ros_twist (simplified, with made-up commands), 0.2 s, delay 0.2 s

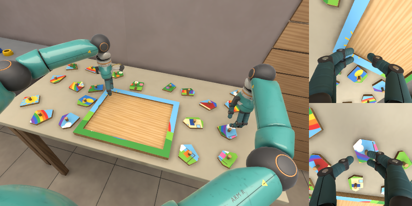R 577 -544 827, -1 -1 -100, -99 -16 1, 30, tips 0 -25 145, 12 23 147, -12 23 147. L 657 43 827, 0 0 -100, -92 -38 0, 30, tips 0 24 145, 12 -23 146, -12 -23 146. Base. Camera 110 -240 1325, 71 7 -70, 15 -99 6

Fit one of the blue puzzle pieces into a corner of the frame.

right_twist: {linear: {x: 0.000, y: 0.000, z: 0.000}, angular: {x: 0.00, y: 0.00, z: 0.00}}
right_gripper: {position: 0.030}
right_thumb: {thumb_x: 0.000, thumb_y: 0.000, thumb_z: 0.000}
right_index: {index_x: 0.000, index_y: 0.000, index_z: 0.000}
right_middle: {middle_x: 0.000, middle_y: 0.000, middle_z: 0.000}
left_twist: {linear: {x: 0.000, y: 0.000, z: 0.000}, angular: {x: 0.00, y: 0.00, z: 0.00}}
left_gripper: {position: 0.030}
left_thumb: {thumb_x: 0.000, thumb_y: 0.000, thumb_z: 0.000}
left_index: {index_x: 0.000, index_y: 0.000, index_z: 0.000}
left_middle: {middle_x: 0.000, middle_y: 0.000, middle_z: 0.000}
cmd_vel: {linear: {x: 0.068, y: -0.156}, angular: {z: 0.12}}
